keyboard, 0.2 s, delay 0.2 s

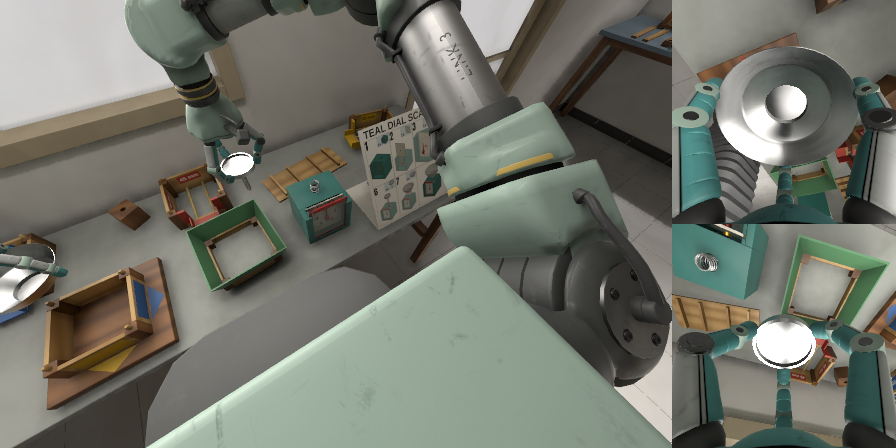R -216 362 393, 2 100 4, -95 4 -32, 66, tips 0 -41 145, 35 20 145, -36 20 145. L -615 435 156, 0 100 0, -67 0 74, 141, tips 0 83 145, 67 -36 147, -67 -36 147. Base. Camera 632, 0 84 55, 100 0 0

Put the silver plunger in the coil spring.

R> d1 x15 L> d1 x15 B -5 -28 -3.8
